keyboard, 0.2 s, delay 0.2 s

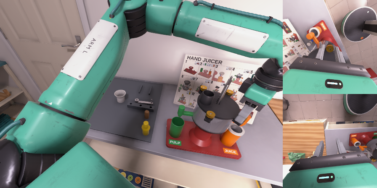R 603 204 82, 0 100 0, -99 0 11, 43. L 317 309 262, 0 100 0, -79 0 -62, 35. Base. Head 36 40. Camera 565, 0 64 77, 100 0 0

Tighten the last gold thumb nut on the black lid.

L> s1 e10 x17
